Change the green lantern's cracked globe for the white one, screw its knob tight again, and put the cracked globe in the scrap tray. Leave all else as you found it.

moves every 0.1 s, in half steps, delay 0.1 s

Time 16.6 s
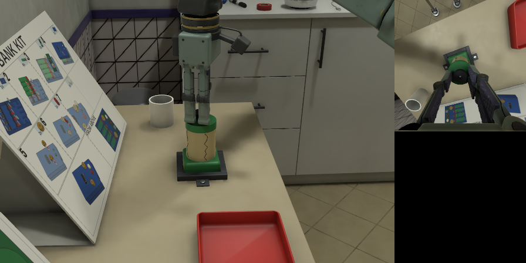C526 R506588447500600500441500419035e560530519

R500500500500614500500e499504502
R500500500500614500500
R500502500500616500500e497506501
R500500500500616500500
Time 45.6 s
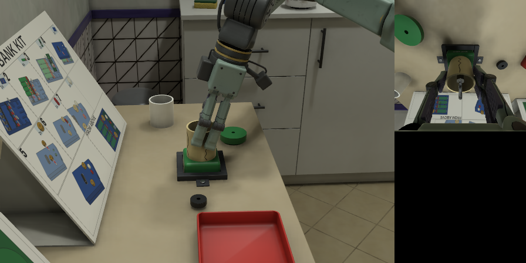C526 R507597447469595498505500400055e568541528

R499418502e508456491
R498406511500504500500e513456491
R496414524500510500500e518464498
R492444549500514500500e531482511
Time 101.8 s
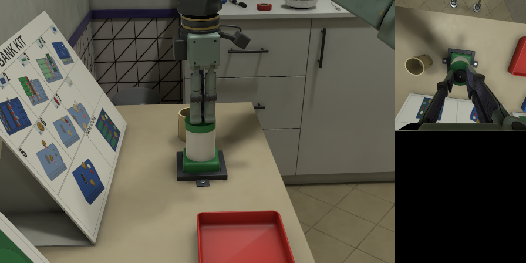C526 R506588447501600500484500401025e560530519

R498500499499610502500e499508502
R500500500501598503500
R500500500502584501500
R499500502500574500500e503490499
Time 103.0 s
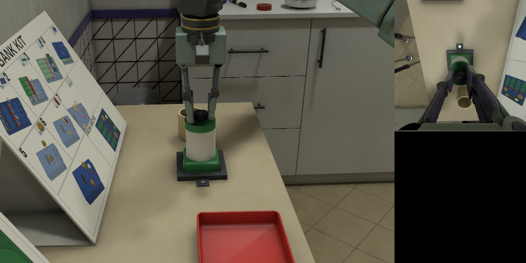C526 R505588447500600500400500508026e561528519

R500500500500544500500
R500500500500528500500
hold
hold
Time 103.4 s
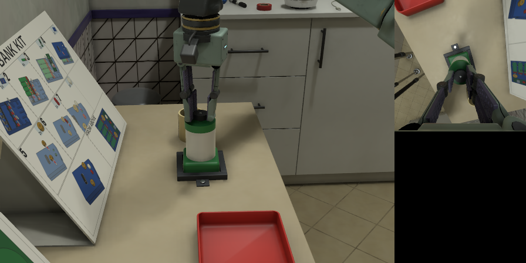C526 R506588447500600500404500528025e561528519

R500500500500500500515
hold
hold
hold
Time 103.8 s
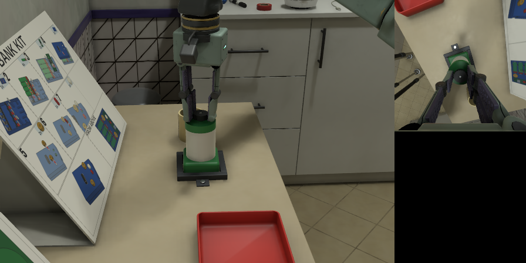C526 R506588447500600500404500528036e561528519

hold
hold
R500498500
R500488500
R501478503500496500500
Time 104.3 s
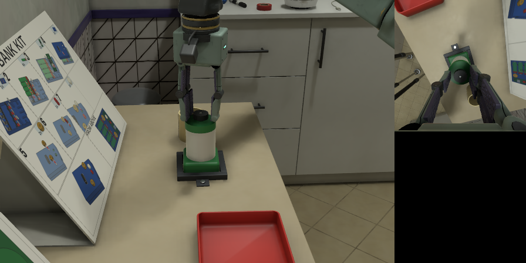C526 R506587447500600500404500528040e561528519

R499476513501486503503
R496478524501474506505
R496484528503466507500
R498490529505462508500
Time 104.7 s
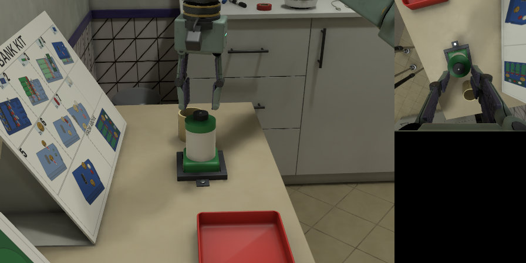C526 R505582452496600501401496509045e564528521

R498496529505460508503
R498500529506460506506
R496500528506462506500
R496502528506462506500
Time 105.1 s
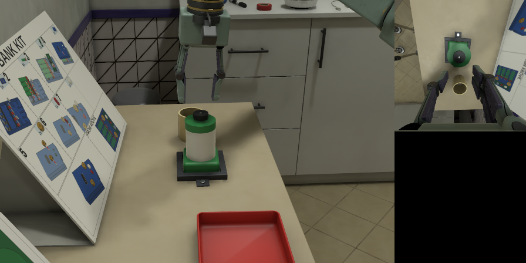C526 R504582457491600502402492484051e567532525

R497502531506462506500e523512520
R498504529506462506505e522510517
R498504529507460507500e522512517
R497506527508462505505e519512515
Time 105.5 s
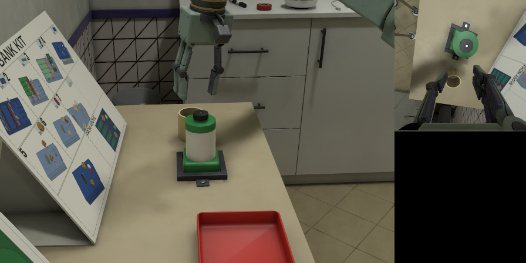C526 R504583464485599504413488453057e572535529

R496506528508462505500
R496508528508462505503
R498510529510462507500
R497510527510462507500
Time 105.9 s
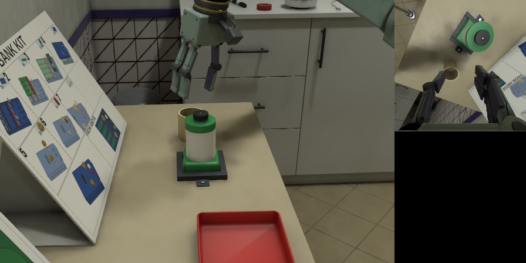C526 R503585470480598505429489430062e576538532

R497512527510462507503
R497514527511462505505
R498516525511464505500e522508510
R498518522511462505503
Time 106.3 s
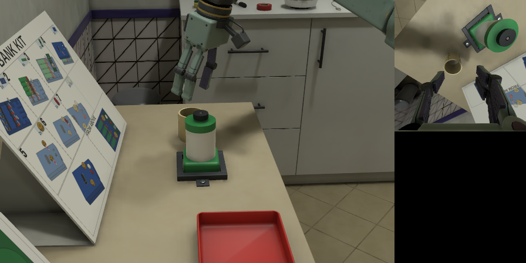C526 R503587475475597506449492415067e581542535

R499520521513464506500
R498522518513466506500
R499524513511472502500
R500522507506480502500
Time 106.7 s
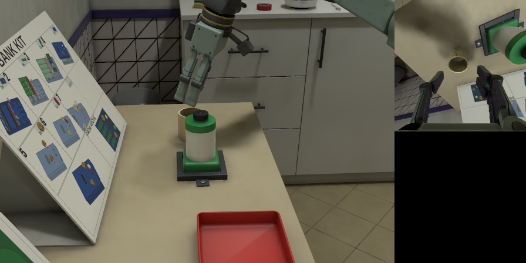C526 R502592479470595507473499404071e585545537

R500518504503490502500
R501512503502496501500
R499506502
R500504500
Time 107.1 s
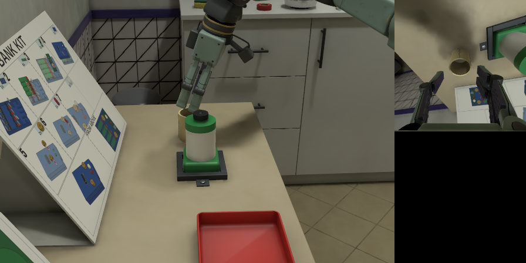C526 R502595479469595508476500403071e586547537

hold
hold
hold
R500512500
R500526500
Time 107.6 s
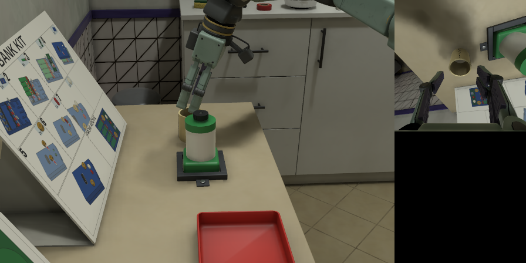C526 R502597479469595508476500403070e585548537

R500542500e502516504
R500550500e502520504
R500544500e502520504
R500530500e498512499
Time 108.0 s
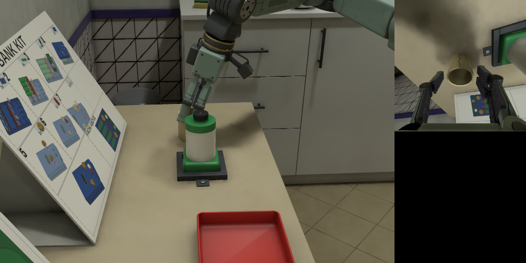C526 R502606479469595507476500403071e586552538

Re500504500
hold
R500500500
R500502500500500500480
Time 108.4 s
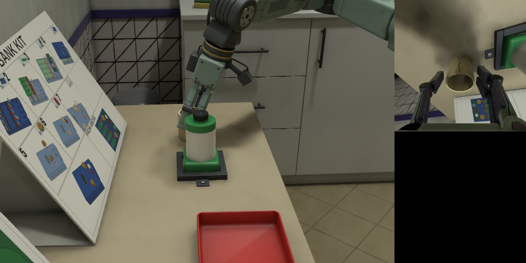C526 R502607479469595507476500403070e586552538

hold
hold
hold
hold
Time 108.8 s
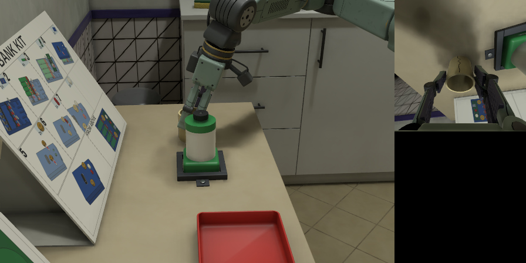C526 R502607479469595507476500403055e586553538

hold
hold
R500500500500500500495
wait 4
R500488500
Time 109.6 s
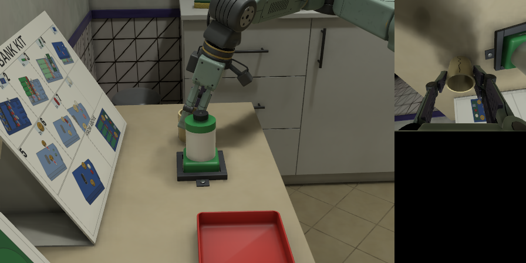C526 R502607479469595508476500403055e586553538

R500472500
R502446497500496500500
R501422491501492498500
R504406479501486498500e492450490
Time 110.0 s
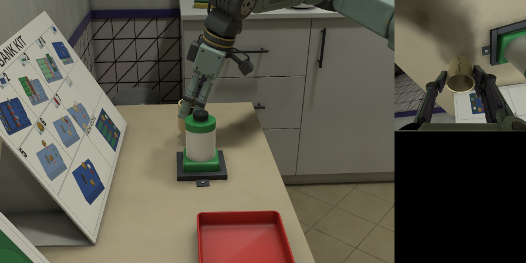C526 R502593478469595507480500402055e585548537

R507404467499480497500e489450488
R512406448499476497500e477450480
R514418430499476497500
R516438413501474498500
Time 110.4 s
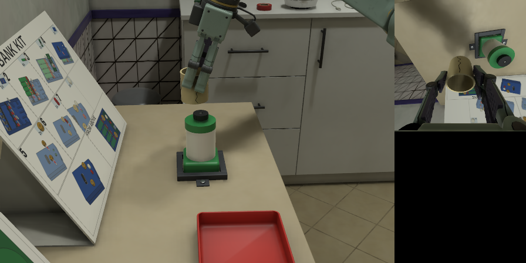C526 R505577468470595502495500400055e581538534

R520454403499474497500
R521474397499476497500e445472464
R522488393498476499500e445472460
R523500391498474499500
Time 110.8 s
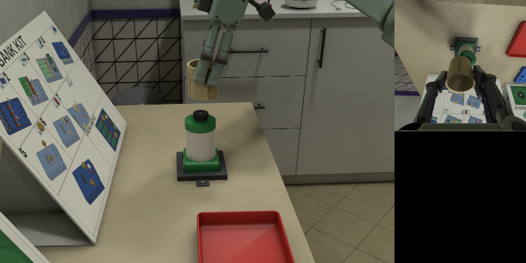C526 R509570447471596497513501401055e569531526

R523508391498474499500
R522516395497474501500
R522522395497474501500e443492449
R522526393499474502500
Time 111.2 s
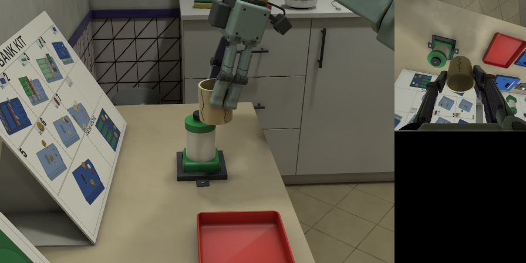C526 R514573424473596491531500405055e556530515

R522530395499474502500
R523536398497476501500
R522542400496476502500e445508431
R519548405498476503500e451508433
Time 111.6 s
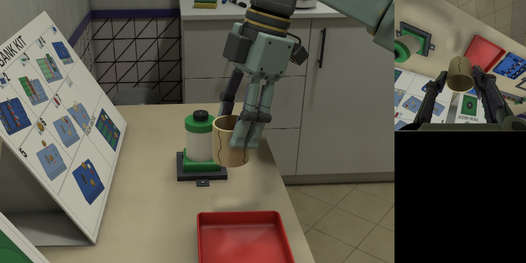C526 R519582400474595485550500413055e543530501

R518554409498476503500e453514432
R513558428499482502500e461520446
R511556450499490502500e471522457
R506542473497496501500e484518478
